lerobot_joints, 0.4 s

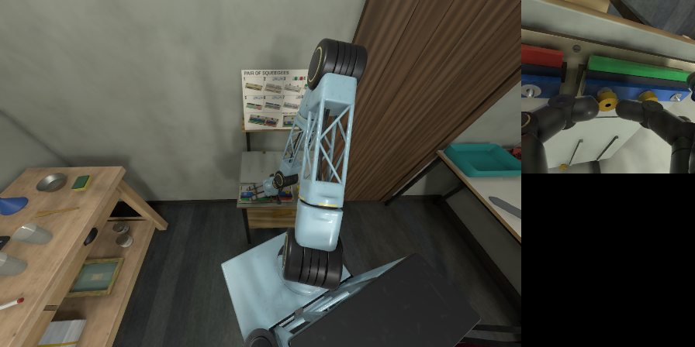R joints 36 45 13 142 -28 -26 -81, 511 -99 49, 41 18 -90, 12 96 25, 17, tips 0 -22 158, 30 96 176, 0 18 160, -30 96 176. Torso joints 611. Camera 8 170 937, 57 -27 -78, -43 -90 0
{"j1.pos": 36.2, "j2.pos": 45.1, "j3.pos": 12.8, "j4.pos": 142.3, "j5.pos": -27.6, "j6.pos": -25.8, "j7.pos": -81.3, "grip.pos": 11, "thumb_x.pos": 0.0, "thumb_y.pos": -21.8, "thumb_z.pos": 158.2, "index_x.pos": 30.3, "index_y.pos": 95.7, "index_z.pos": 175.7, "middle_x.pos": 0.0, "middle_y.pos": 18.0, "middle_z.pos": 159.6, "ring_x.pos": -30.3, "ring_y.pos": 96.2, "ring_z.pos": 175.7, "t1.pos": 611.0}

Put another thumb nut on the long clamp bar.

{"j1.pos": 36.0, "j2.pos": 45.2, "j3.pos": 12.8, "j4.pos": 142.2, "j5.pos": -27.5, "j6.pos": -25.8, "j7.pos": -81.3, "grip.pos": 12, "thumb_x.pos": 0.0, "thumb_y.pos": -22.8, "thumb_z.pos": 158.2, "index_x.pos": 30.3, "index_y.pos": 96.1, "index_z.pos": 176.1, "middle_x.pos": 0.0, "middle_y.pos": 19.0, "middle_z.pos": 159.6, "ring_x.pos": -30.3, "ring_y.pos": 95.7, "ring_z.pos": 175.4, "t1.pos": 610.8}
